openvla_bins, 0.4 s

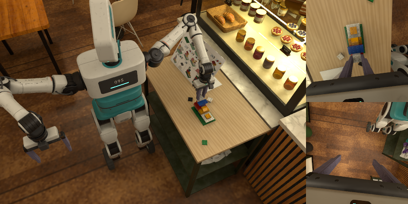R -444 233 1082, 2 60 80, 92 -33 23, 128. L 311 -33 1572, 2 60 80, -91 34 -24, 31. Base. Camera 2146, -2 -60 -80

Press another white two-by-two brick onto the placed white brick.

128 128 128 128 128 128 255 128 133 133 128 128 128 0 128 128 128
